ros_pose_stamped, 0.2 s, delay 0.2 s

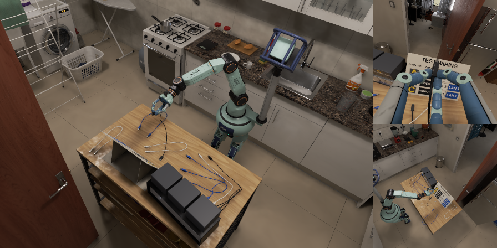R 646 -243 418, 93 1 -36, -9 -96 -27, 6, tips 0 -14 146, 9 6 144, -3 8 143. Base. Camera 1499 601 1574, -57 -40 -72, -62 78 6
pose: {position: {x: 0.6455, y: -0.2431, z: 0.4176}, orientation: {x: -0.815, y: 0.116, z: -0.561, w: 0.085}}
gripper: {position: 0.0060}
thumb: {thumb_x: 0.0000, thumb_y: -0.0137, thumb_z: 0.1465}
index: {index_x: 0.0088, index_y: 0.0064, index_z: 0.1444}
middle: {middle_x: -0.0027, middle_y: 0.0080, middle_z: 0.1427}
base: {forward: 0.0000, left: 0.0000, turn_left: 0.000}

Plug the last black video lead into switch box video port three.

pose: {position: {x: 0.6443, y: -0.2406, z: 0.4960}, orientation: {x: -0.765, y: 0.194, z: -0.584, w: 0.190}}
gripper: {position: 0.0000}
thumb: {thumb_x: 0.0000, thumb_y: 0.0037, thumb_z: 0.1371}
index: {index_x: -0.0074, index_y: -0.0047, index_z: 0.1331}
middle: {middle_x: 0.0086, middle_y: -0.0050, middle_z: 0.1334}
base: {forward: 0.0001, left: 0.0000, turn_left: 0.000}
